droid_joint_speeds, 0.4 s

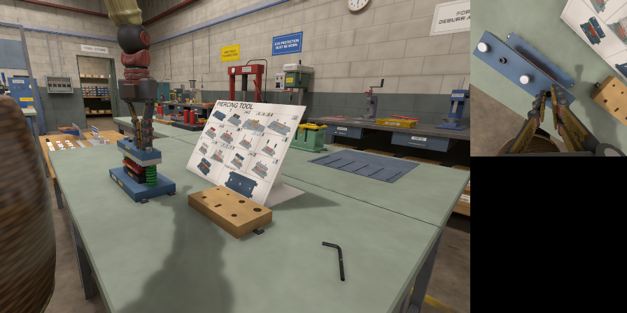R joints -10 11 43 102 0 23 166, 479 80 1029, 0 0 -100, 41 -91 0, 10. Torso joints 428. Base. Camera 58 -518 1178, 81 53 -26, 55 -83 2

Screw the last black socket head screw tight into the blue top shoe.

[0.00, 0.00, 0.00, 0.00, 0.00, 0.00, 0.00, 0.83, 0.000, 0.000, 0.000, 0.000]
